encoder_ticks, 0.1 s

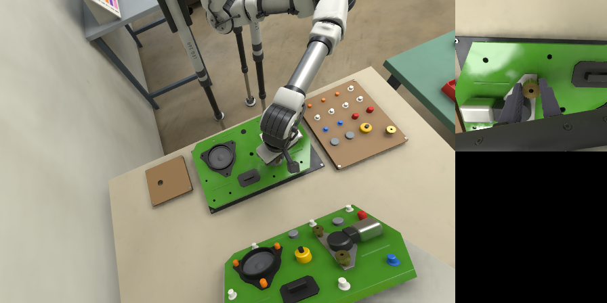R joints -43 107 97 101 75 80 -68, 748 -61 67, 0 -1 -100, 23 -97 1, 25. Torso joints 629. Base. Camera 964 -179 705, -44 -2 -90, 37 91 -20
1554,3263,3151,3192,2896,2959,1273,25,629,0,0,2048

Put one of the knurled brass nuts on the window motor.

1556,3258,3158,3190,2900,2955,1274,0,629,0,0,2048
